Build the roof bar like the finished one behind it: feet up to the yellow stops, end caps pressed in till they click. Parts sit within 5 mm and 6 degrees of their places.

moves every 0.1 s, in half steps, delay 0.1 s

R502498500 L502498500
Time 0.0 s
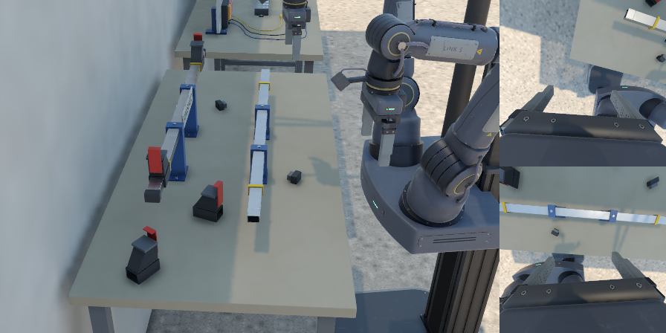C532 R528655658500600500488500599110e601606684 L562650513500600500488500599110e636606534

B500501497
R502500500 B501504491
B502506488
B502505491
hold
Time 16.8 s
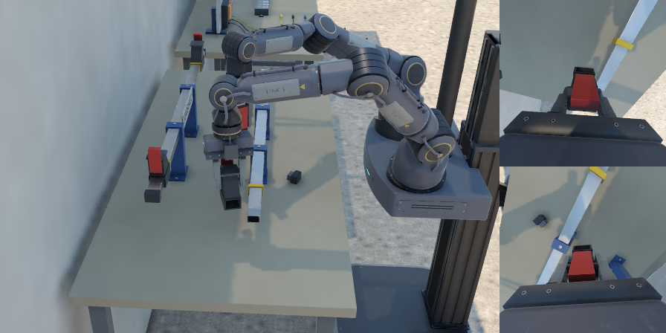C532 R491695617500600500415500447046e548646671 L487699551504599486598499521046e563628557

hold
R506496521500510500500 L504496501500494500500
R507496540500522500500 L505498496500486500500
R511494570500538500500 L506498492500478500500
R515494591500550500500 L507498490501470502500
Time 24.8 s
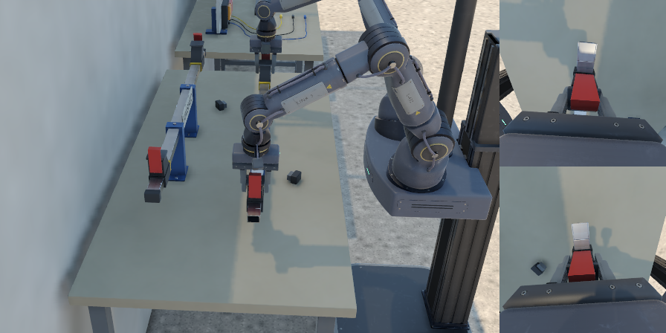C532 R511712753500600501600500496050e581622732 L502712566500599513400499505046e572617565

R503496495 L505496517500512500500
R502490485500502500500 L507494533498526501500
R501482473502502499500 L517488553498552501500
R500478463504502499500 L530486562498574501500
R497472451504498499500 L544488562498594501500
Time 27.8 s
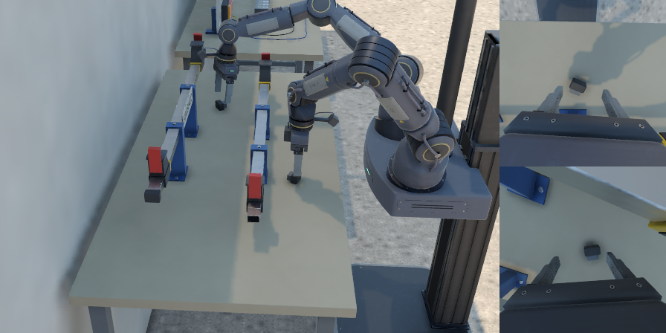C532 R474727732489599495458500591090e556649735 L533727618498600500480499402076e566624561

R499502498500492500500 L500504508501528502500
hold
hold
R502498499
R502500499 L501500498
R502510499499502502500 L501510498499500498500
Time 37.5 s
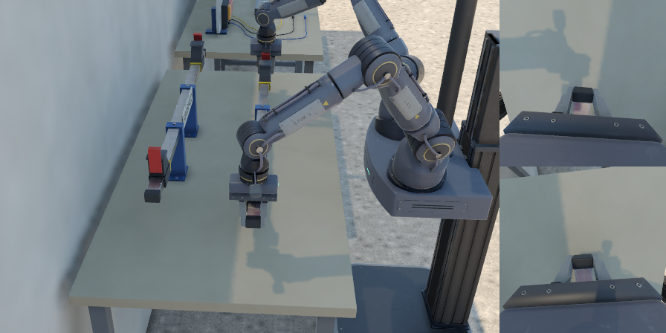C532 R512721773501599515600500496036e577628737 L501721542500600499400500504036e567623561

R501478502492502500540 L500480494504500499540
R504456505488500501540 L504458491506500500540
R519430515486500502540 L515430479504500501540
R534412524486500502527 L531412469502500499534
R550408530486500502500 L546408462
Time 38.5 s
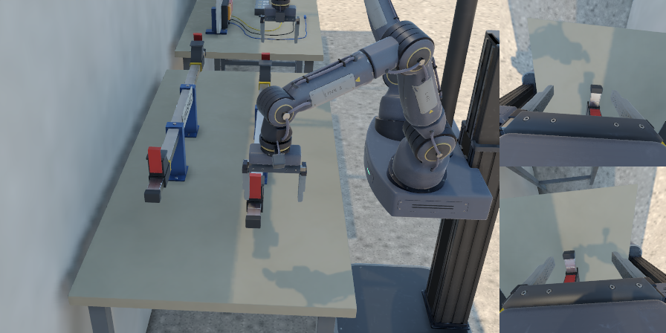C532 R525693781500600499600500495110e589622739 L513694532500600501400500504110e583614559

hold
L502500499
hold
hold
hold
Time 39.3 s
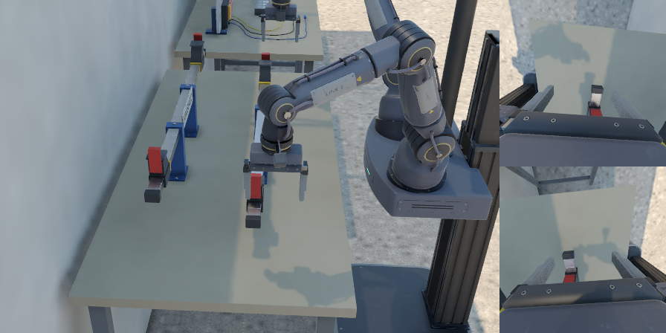C532 R525693781500600499600500495110e589621739 L513693532500600501400500504110e583614559

done
